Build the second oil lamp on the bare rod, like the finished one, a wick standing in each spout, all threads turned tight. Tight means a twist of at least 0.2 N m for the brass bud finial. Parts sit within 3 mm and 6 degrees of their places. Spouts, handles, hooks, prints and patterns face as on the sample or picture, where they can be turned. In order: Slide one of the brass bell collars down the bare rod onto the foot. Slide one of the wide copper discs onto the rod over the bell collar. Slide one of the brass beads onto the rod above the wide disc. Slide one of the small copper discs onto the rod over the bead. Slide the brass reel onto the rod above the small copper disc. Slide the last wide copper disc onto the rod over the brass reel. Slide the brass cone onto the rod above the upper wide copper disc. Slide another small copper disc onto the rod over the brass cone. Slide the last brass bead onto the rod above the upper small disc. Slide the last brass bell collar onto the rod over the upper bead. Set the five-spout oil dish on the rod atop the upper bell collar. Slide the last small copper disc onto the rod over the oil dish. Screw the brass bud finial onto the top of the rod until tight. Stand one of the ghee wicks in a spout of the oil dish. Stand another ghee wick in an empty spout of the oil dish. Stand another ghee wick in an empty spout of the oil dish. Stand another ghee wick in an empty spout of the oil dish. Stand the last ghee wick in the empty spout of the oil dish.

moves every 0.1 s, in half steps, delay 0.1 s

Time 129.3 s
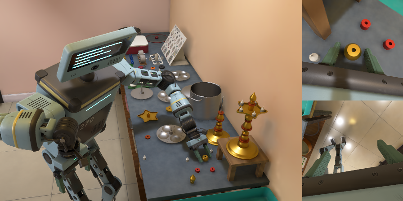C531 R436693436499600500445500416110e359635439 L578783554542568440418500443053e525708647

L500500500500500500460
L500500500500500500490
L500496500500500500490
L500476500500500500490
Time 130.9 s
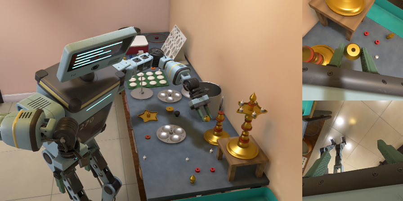C531 R436693436499600500445500416110e359635439 L580731586537568437414500450038e507681676

L517424571500504500500
L527430573500504500500
L538440572500504500500
L554464566500504500500
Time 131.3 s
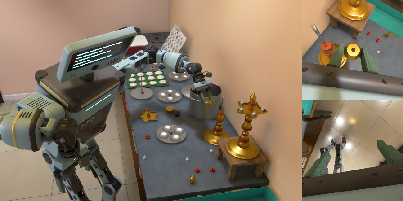C531 R436693436499600500445500416110e359635439 L585717600535568436412500452038e502679679

L565488555
L557500539500502500500
L541502525
L520502513
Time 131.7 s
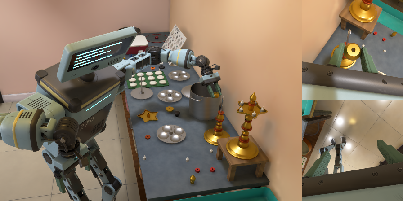C531 R436693436499600500445500416110e359635439 L598714611533568435411500455038e508680675

hold
L500500500
L500500500
L500498500
L503486499
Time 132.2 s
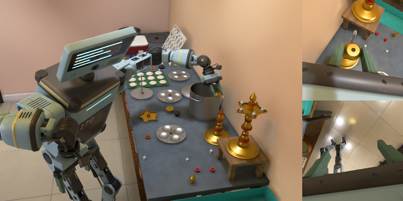C531 R436693436499600500445500416110e359635439 L599715612533568435411500454038e508680674

L504470495499500497500
L508460488497500497500
L511458481495500498500
L516472470495500498500
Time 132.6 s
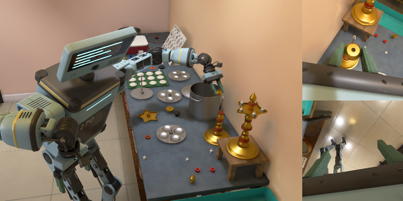C531 R436693436499600500445500416110e359635439 L600709611534567434411501454038e509680674

L520488465
L518498469496500498500
L512500477
L506504487
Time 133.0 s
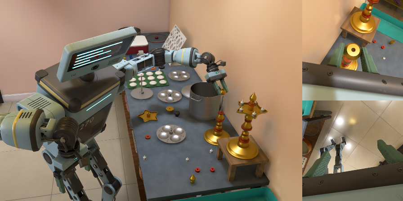C531 R436693436499600500445500416110e359635439 L604706604535565432411500455038e513680670

L500508496
L499510502
L499510502
L499512502
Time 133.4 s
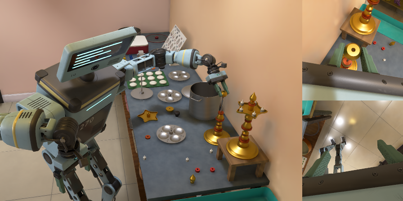C531 R436693436499600500445500416110e359635439 L604707602535564432411500455038e514680669

L499512502
L498510504
L498510504
L498514504
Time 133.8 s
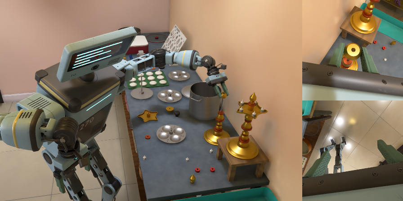C531 R436693436499600500445500416110e359635439 L604710603535564432411500455038e514681669

L498514504
hold
hold
hold
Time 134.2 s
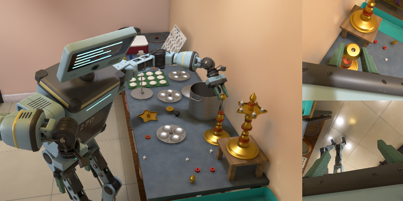C531 R436693436499600500445500416110e359635439 L604712602535564432411500455038e513681670

L501514503505500502500
L503526499509500504500
L503532499507500503500
L500538500
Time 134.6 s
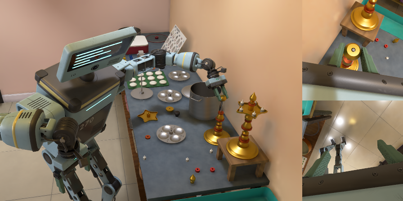C531 R436693436499600500445500416110e359635439 L604716602534567434411500455038e515682668

L500554500
L500566500
L500560500
L500546500
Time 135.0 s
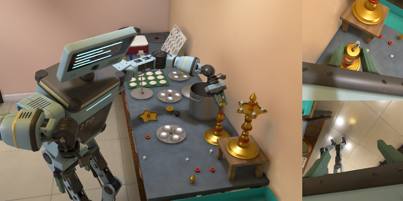C531 R436693436499600500445500416110e359635439 L604727602534568435411500455038e515684668

L500532500
L501522503
hold
L500502500
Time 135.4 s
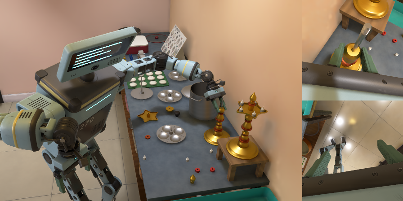C531 R436693436499600500445500416110e359635439 L604735602534568434411500455038e515685667

L500502500502500501500
hold
hold
L500504500500500500516
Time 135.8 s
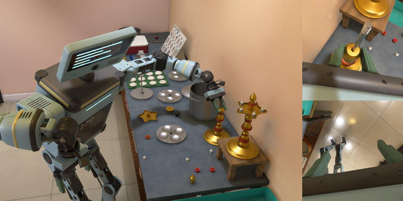C531 R436693436499600500445500416110e359635439 L604735602534568435411501455038e515685667

hold
hold
hold
L499496502
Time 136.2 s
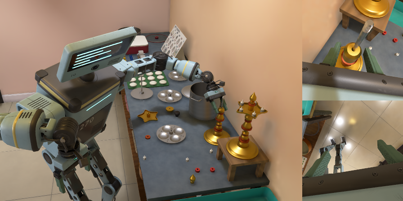C531 R436693436499600500445500416110e359635439 L604735602534568435411501455054e515685667

L493482516
L484468532500500500518
L466458546500498500500
L451460551
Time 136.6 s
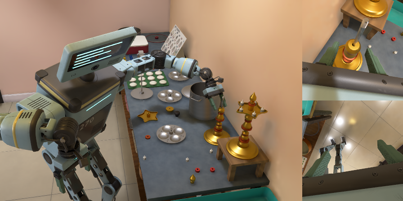C531 R436693436499600500445500416110e359635439 L602731607534568435411501454069e513684670

L432484544499498502500
L414516532499496502500
L405532526500494500500e417472549
L402536524500494500500
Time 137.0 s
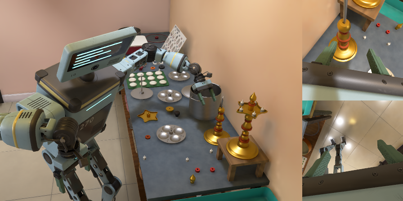C531 R436693436499600500445500416110e359635439 L583731617536568437413501451072e494676683

L403536522500494500500
L403538522500494500500
L405538528500496500500
L408542534499496502500
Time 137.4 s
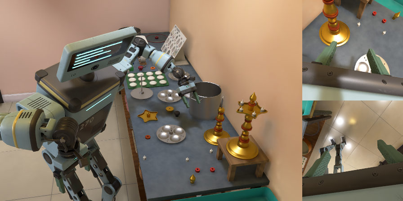C531 R436693436499600500445500416110e359635439 L561739622539568438415501447072e477669689

L413544542499494502500
L420546552500492500500e417512514
L431548566500492500500
L443550575499492502500
